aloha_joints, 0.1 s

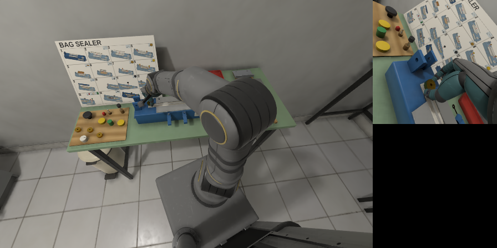R joints 40 0 50 123 7 20 -8, 473 93 874, 2 1 -100, 98 22 2, 11, tips 13 23 104, 13 56 105, 6 37 55. Torso joints 415. Base. Head -25 57. Camera 3 129 1374, 49 -23 -84, -42 -91 0
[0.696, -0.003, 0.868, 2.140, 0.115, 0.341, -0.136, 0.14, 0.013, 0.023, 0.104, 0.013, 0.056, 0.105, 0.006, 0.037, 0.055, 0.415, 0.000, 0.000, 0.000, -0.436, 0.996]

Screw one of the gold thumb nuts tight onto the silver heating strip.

[0.690, 0.005, 0.870, 2.153, 0.056, 0.320, -0.064, 0.00, 0.013, 0.027, 0.103, 0.014, 0.051, 0.104, 0.006, 0.037, 0.055, 0.415, 0.000, 0.000, 0.000, -0.436, 0.996]
